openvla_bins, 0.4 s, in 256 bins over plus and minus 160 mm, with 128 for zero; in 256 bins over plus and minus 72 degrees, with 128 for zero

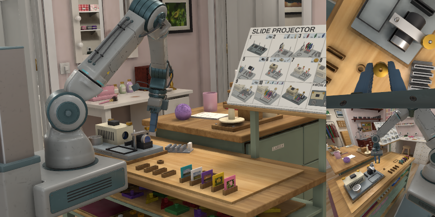R -38 74 1822, -13 97 19, 15 -17 97, 25. Base. Camera 505, -5 -98 -17

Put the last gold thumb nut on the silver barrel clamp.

80 118 156 125 77 119 35 128 128 128
